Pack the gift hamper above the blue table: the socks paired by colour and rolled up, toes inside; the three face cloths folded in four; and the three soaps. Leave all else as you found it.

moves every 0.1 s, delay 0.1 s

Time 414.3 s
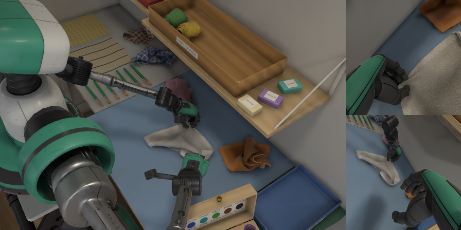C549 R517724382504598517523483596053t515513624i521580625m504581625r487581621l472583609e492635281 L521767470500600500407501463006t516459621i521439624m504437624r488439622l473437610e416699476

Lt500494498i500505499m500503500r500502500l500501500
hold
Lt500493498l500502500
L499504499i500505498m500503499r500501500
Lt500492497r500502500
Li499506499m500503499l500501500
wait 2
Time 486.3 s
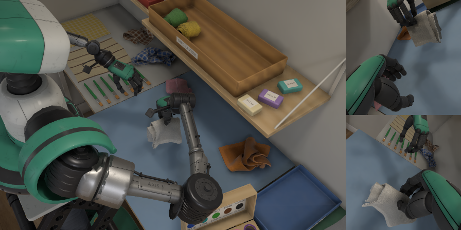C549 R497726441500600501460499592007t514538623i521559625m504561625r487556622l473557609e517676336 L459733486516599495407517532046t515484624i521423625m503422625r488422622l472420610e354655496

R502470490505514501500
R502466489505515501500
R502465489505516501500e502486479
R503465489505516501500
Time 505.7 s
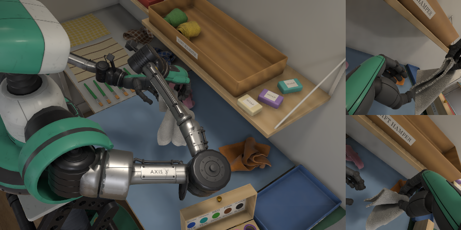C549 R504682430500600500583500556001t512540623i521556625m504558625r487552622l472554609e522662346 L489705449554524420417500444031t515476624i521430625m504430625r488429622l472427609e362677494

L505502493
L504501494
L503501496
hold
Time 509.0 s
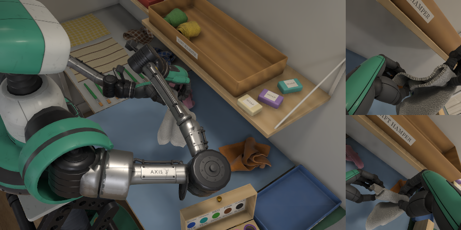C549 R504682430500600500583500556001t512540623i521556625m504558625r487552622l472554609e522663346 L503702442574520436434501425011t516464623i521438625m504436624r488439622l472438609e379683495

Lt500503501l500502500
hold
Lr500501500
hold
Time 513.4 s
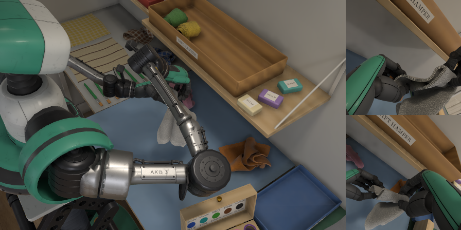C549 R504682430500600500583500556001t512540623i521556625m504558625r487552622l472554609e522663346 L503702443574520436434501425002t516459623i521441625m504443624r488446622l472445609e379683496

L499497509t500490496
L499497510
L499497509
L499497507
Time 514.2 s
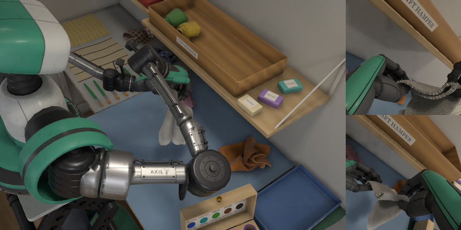C549 R504682431500600500583500556002t512540623i521556625m504558625r487552622l472554609e522663346 L502700448574520436434501425002t515460623i520442625m504444624r488447622l473445609e376680497

hold
hold
hold
hold
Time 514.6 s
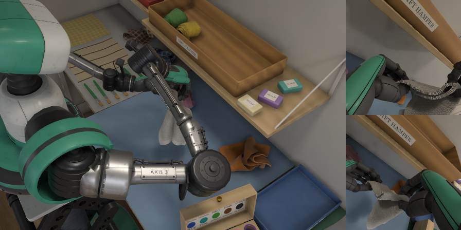C549 R504682431500600500583500556002t512540623i521556625m504558625r487552622l472554609e522663346 L502700448574520436434501425002t515460623i520442625m504444624r488447622l473445609e376680497

hold
hold
hold
hold
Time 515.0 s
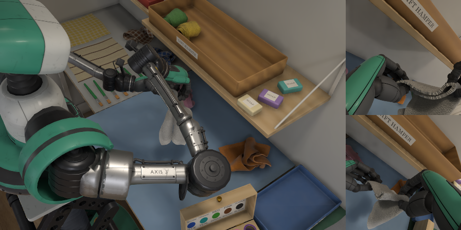C549 R504682431500600500583500556002t512540623i521556625m504558625r487552622l472554609e522663346 L502700448574520436434501425002t515460623i520442625m504444624r488447622l473445609e376680497

hold
hold
hold
hold
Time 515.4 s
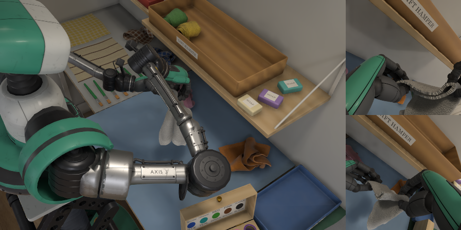C549 R504682431500600500583500556002t512540623i521556625m504558625r487552622l472554609e522663346 L502700448574520436434501425002t515460623i520442625m504444624r488447622l473445609e376680497

hold
hold
hold
hold
hold
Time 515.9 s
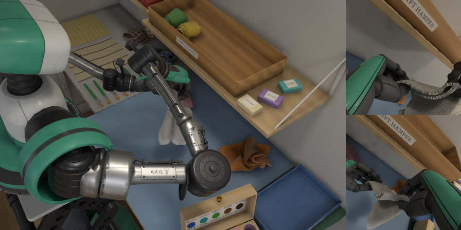C549 R504682431500600500583500556002t512540623i521556625m504558625r487552622l472554609e522663346 L502700448574520436434501425002t515460623i520442625m504444624r488447622l473445609e376680497

hold
Rt505513495 L500499500501501500500
Rm501495499 L499498500502502500500
Rt504509497i499495498m501497499r500501500l500502500e500496500 L499496501503504500500
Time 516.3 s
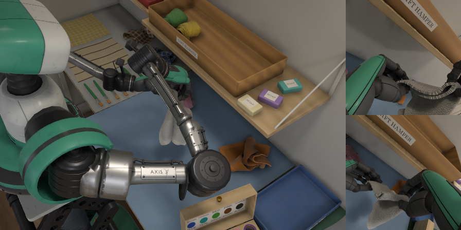C549 R504682430500600500583500556002t512540623i521556625m504558625r487552622l472554609e522663346 L502700448573521435433502426002t516460623i520442625m504444624r488447622l473445609e376679497

Rt503500500i500500499m500499500r500506500l500506500e501493498 L498494501505505499500
Rt503493501i500505500m500503500r500509500l499508500e502491496 L498494501505505499500
R501500499i500503501m500502500r500507500l500506500 L498493500505505499500
R501500499t502490501i500507501m500506500r500507500l500507500e502492495 L498492501505506499500
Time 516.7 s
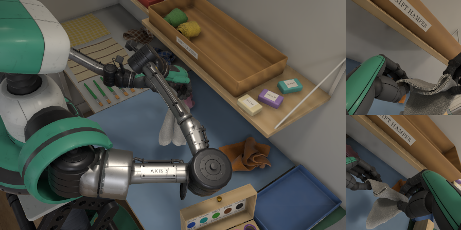C549 R504682430501600500583500556010t515535624i521559625m504560625r487560622l472561609e522660345 L501698448568525431428508431002t516460623i520442625m504444624r488447622l473445609e375676498

Rt501496500i500503500m500502500r500503500l501503500e502491496 L497492501505506499500
R500500499500500501500t500495500i500505500m500505500r500505500l500506500 L497492502506506499500
R501500498501500501500t500499500i500502500m500502500r500502500l500502500 L497491502507507499500e499485505
R503500496503499503500t500497500i500504500m500504500r500504500l500504500 L497490503508509498500e499481506
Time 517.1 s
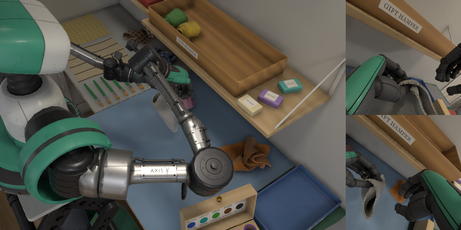C549 R504682430500600501583500556021t515529624i521565626m504565625r487565622l472567609e523658343 L500694449562530428422514439002t516460623i520442625m504444624r488447622l473445609e374671500

R504500493504499504500i500502500m500502500 L496489502509510498500
R506501490505499504500t500497500i500503500m500503500r500503500l500503500 L496488503510511498500
R506501489505499504500l500502500 L495487504510511498500
R507501489504498505500t500498500i500502500m500502500r500502500l500502500 L495487504510511498500
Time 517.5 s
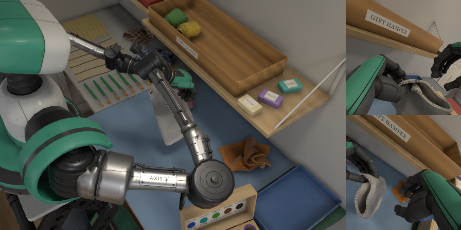C549 R506682427494600507582501558027t515526624i521568625m504568625r487568622l473570609e522660334 L498690450552539424414524454002t516460623i520442625m504444624r488447622l473445609e373664502

R506502489504498505500t500498500i500502500m500502500r500502500l500502500 L495487504510511498500
R506502491505499504500t500498500 L495488504510511499500i500508498e499492501
R505502493505499504500 L495488504511511498500e499496500
R503503495505498506500 L495488503511511498500
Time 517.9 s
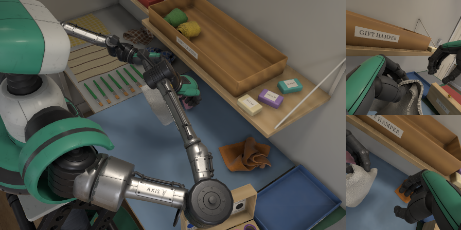C549 R509683423487598513580502560031t515524624i521570625m504570625r487570622l473572609e520661324 L495685452540550423409532473001t516459623i521442625m504444624r488447622l473445609e373660502

R503503497506497507500 L495488502510511498500
R503505497507498507500 L495489502510511498500r500501500
R503505497507498506500 L495489502510511498500i500508497
R502507497507498506500 L495488502510511498500
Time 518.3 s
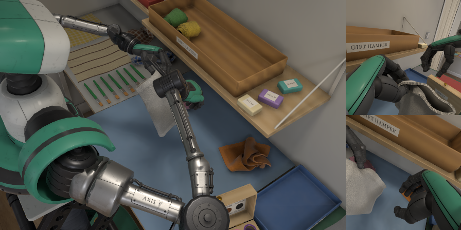C549 R509685422477595522578504563031t515524624i521570625m504570625r487570622l473572609e517663315 L492681453530560426407537493001t516459623i521442626m504444624r488448622l473445609e373658503

R502507497507498507500 L495488502510511498500
R502508497507498507500 L495489502510511499500
R502509498507498507500 L494489502510511499500
R502510498507498506500 L494489501510511498500
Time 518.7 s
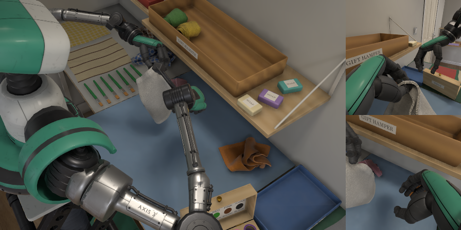C549 R510688421468590530575505566031t515524624i521570625m504570625r487570622l473572609e514664307 L489677454520570432409538513000t516459623i521442625m504445624r488448622l473445609e376656503

R502510498507498507500 L494489501510511498500
R502510498507498507500 L494490501510511498500
R502510499507498507500 L495490502510511498500
R502510499507497506500 L495491502510511498500
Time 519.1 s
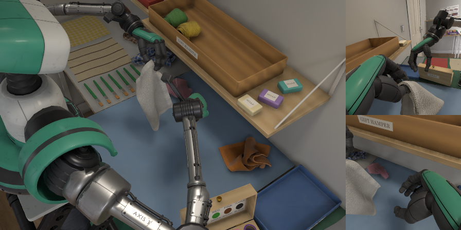C549 R511692421458582538573506568031t515524624i521570625m504570625r487570622l473572609e510664301 L487673455512579441413538533000t516459623i521442625m504445624r488448622l473445609e379655504

R502510499506497506500 L495492502510511499500
R501510499506498507500 L495492501510511499500
R501510499507498507500 L495492501510511498500
R501510499507498507500 L495493502510511498500e510492501
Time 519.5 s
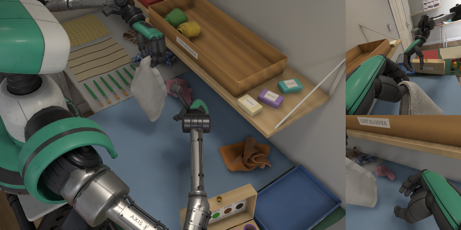C549 R511696421449574544570506571031t515524624i521570625m504570625r487570622l473572609e507664297 L484670456505587452421533551000t516459623i521443625m504445624r488448622l473445609e383653504

R500509500508498507500 L495494502510512498500
R500510502508497508500 L495494502510511498500
R499510504508497508500 L496494501511511498500
R498510506508498508500 L496494502511511499500
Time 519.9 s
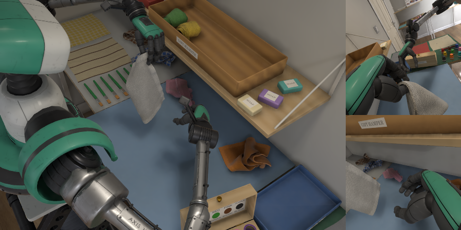C549 R511700422441564549567505574031t515524624i521570625m504570625r487570622l473572609e506665296 L482668457501593463430527566000t516458623i521443625m504445624r488448622l473445609e386651505

R497510507508498508500 L495494502510511499500
R497510508508497508500 L495495502510511498500
R496510509508497507500 L495495502510511498500
R495510510508498507500 L496496502510511498500
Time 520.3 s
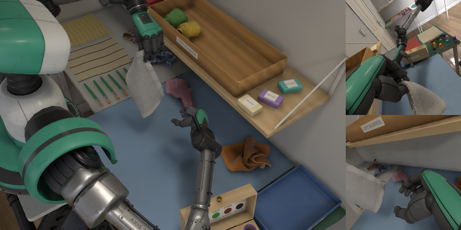C549 R509704425431549554563503578031t515524624i521570625m504570625r487570622l473572609e505673299 L480666458499598479444516581000t516458623i521443625m504445624r488448622l473445609e392648504

R494511511508498508500 L496496501510511498500
R494511512508497508500 L495496501510511499500
R495510512508497507500 L495497502510511499500
R496508510507498506500 L496498502508509499500
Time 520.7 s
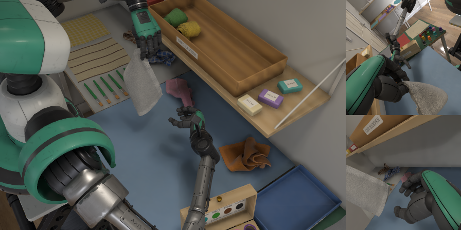C549 R506708430425535556560501580031t515524624i521570625m504570625r487570622l473572609e503684304 L478665460499600494459505591000t516458623i521443625m504445624r488448622l473445609e396646504

R496506507505499505500e496513508 L498498501506506499500
R497503504 L499499500
L499499500501501500500
R500500500
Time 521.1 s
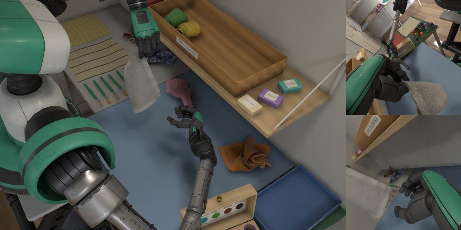C549 R505710432423529556559500581031t515524624i521570625m504570625r487570622l473572609e502687306 L478664460499600500464500593000t516458623i521443625m504445624r488448622l473445609e397645504

hold
hold
hold
hold
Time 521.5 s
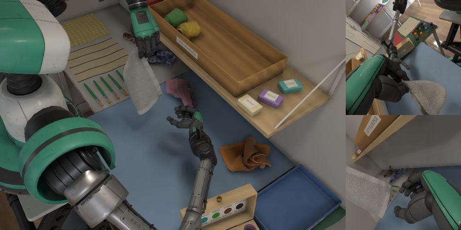C549 R505710432423529556559500581031t515524624i521570625m504570625r487570622l473572609e502687306 L477664460499600500464500593000t516458623i521443625m504445624r488448622l473445609e397645504

hold
hold
hold
hold
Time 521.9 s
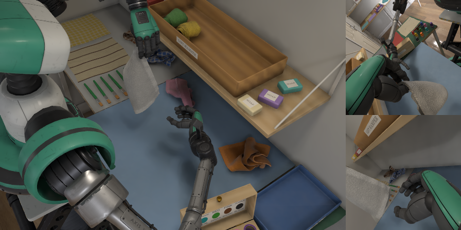C549 R505710432423529556559500581031t515524624i521570625m504570625r487570622l473572609e502687306 L477664460499600500464500593000t516458623i521443625m504445624r488448622l473445609e397645504

hold
hold
hold
hold
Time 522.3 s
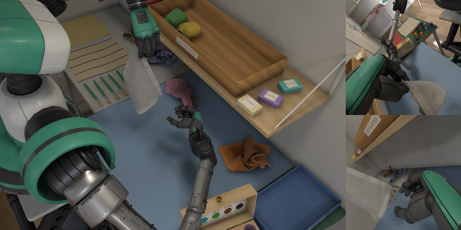C549 R505710432423529556559500581031t515524624i521570625m504570625r487570622l473572609e502687306 L477664460499600500464500593000t516458623i521443625m504445624r488448622l473445609e397645504

hold
hold
hold
hold
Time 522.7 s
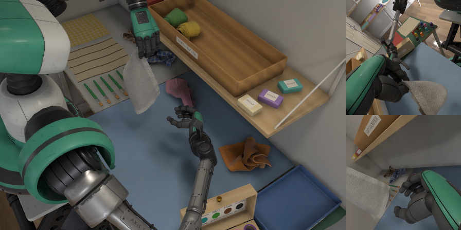C549 R505710432423529556559500581031t515524624i521570625m504570625r487570622l473572609e502687306 L477664460499600500464500593000t516458623i521443625m504445624r488448622l473445609e397645504

hold
hold
hold
hold
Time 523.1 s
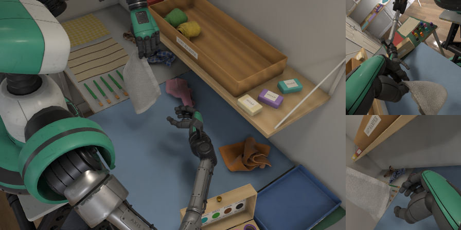C549 R505710432423529556559500581031t515524624i521570625m504570625r487570622l473572609e502687306 L477664460499600500464500593000t516458623i521443625m504445624r488448622l473445609e397645504

hold
hold
hold
hold
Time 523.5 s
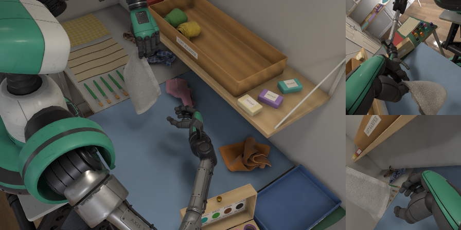C549 R505710432423529556559500581031t515524624i521570625m504570625r487570622l473572609e502687306 L477664460499600500464500593000t516458623i521443625m504445624r488448622l473445609e397645504

hold
hold
hold
hold
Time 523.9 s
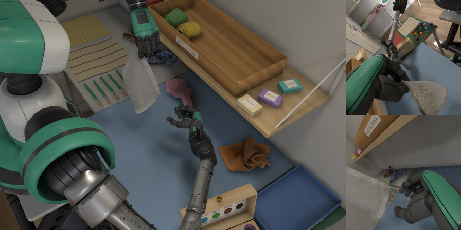C549 R505710432423529556559500581031t515524624i521570625m504570625r487570622l473572609e502687306 L477664460499600500464500593000t516458623i521443625m504445624r488448622l473445609e397645504

hold
hold
hold
hold
L500500500500502500500
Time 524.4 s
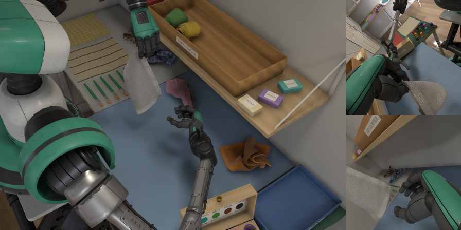C549 R505710432423529556559500581031t515524624i521570625m504570625r487570622l473572609e502687306 L477664460499600500464500593000t516458623i521443625m504445624r488448622l473445609e397645504

L500500500500505500500
L499500500500509500500e506498499
L499500500500511500500t500491497
L499499499500512499500
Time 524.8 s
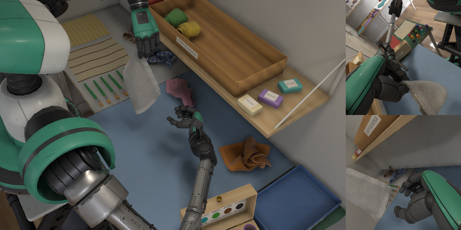C549 R505710432423529556559500581031t515524624i521570625m504570625r487570622l473572609e502687306 L477664460500600500474500597000t516458623i521443625m504445624r488448622l473445609e399645504

L499499499500512500500
L499500500500512500500l500501500
L499500500500512500500
L499500500500512500500
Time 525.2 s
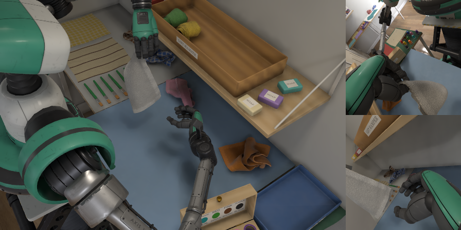C549 R505710432423529556559500581031t515524624i521570625m504570625r487570622l473572609e502687306 L477664460500600500492500600000t517457623i521443625m504445624r488448622l473446609e403645503

L499499500501511500500
L499499500501511500500
L499499500500512500500
L499500500500512500500e510496497
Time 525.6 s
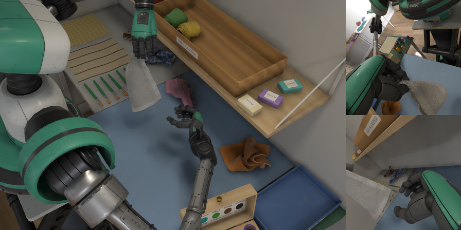C549 R505710432423529556559500581031t515524624i521570625m504570625r487570622l473572609e502687306 L477664460500600500509500600000t517457623i521443625m504445624r488448622l473446609e407645502

L499500500500512500500
L499500500500512500500
L499500499500512500500
L499499499500512500500
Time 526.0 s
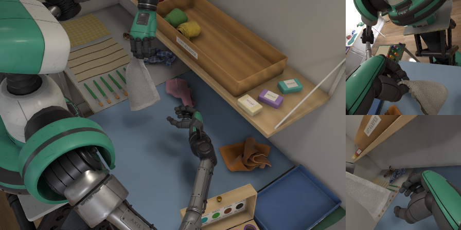C549 R505710432423529556559500581031t515524624i521570625m504570625r487570622l473572609e502687306 L476664460501600500524500597000t517457623i521443625m504445624r488448622l473446609e410645501

L499499500500512500500
L499500500501512500500
L499500500501511500500
L499500500500511500500
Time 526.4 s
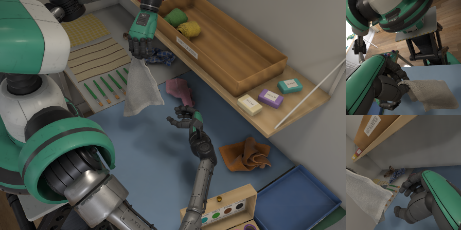C549 R505710432423529556559500581031t515524624i521570625m504570625r487570622l473572609e502687306 L476664460501600500541499591000t517457623i521443625m504445624r488448622l473446609e414645500

L499499500500511501500e506494497
L499499500500510501500e505490497
L500499500500507500500
L500499500500504500500
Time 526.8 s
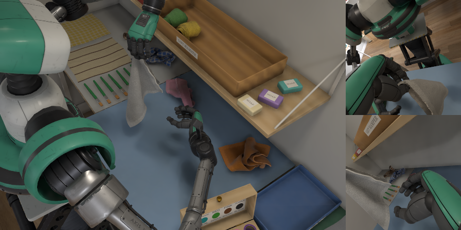C549 R505710432423529556559500581031t515524624i521570625m504570625r487570622l473572609e502687306 L476664460500600500554500584000t517457623i521443625m504445624r488448622l473446609e417643498

hold
hold
hold
hold
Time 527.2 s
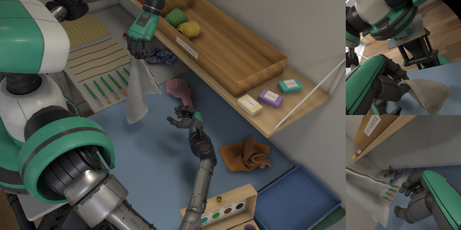C549 R505710432423529556559500581031t515524624i521570625m504570625r487570622l473572609e502687306 L476664460500600500556500583000t517457623i521443625m504445624r488448622l473446609e418643498

hold
hold
hold
hold
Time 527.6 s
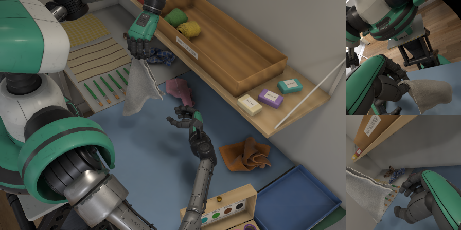C549 R505710432423529556559500581031t515524624i521570625m504570625r487570622l473572609e502687306 L476664460500600500556500583000t517457623i521443625m504445624r488448622l473446609e418643498

hold
hold
hold
hold
